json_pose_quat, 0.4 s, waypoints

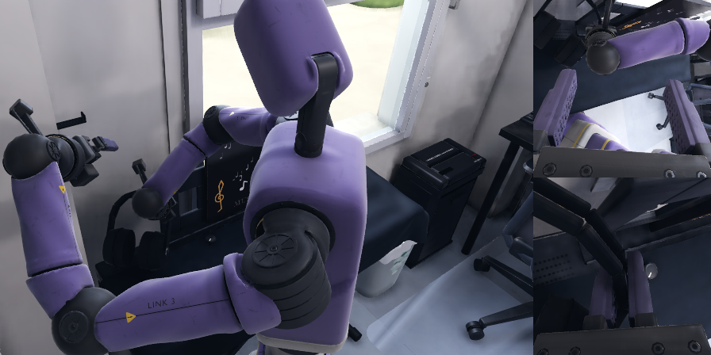R 351 -299 860, 5 -73 -68, -74 -49 46, 8. L 385 -65 1156, 0 -82 -58, -73 -39 56, 68. Camera 39 539 1634, 7 -79 -61, -99 -14 7
{"right": {"position": [0.351, -0.299, 0.860], "rotation": [0.355, 0.842, -0.361, 0.184], "gripper": 0.008}, "left": {"position": [0.385, -0.065, 1.156], "rotation": [0.422, 0.814, -0.354, 0.184], "gripper": 0.068}}

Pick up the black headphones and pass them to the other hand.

{"right": {"position": [0.368, -0.292, 0.924], "rotation": [0.293, 0.900, -0.186, 0.261], "gripper": 0.000}, "left": {"position": [0.387, -0.070, 1.150], "rotation": [0.429, 0.814, -0.350, 0.179]}}
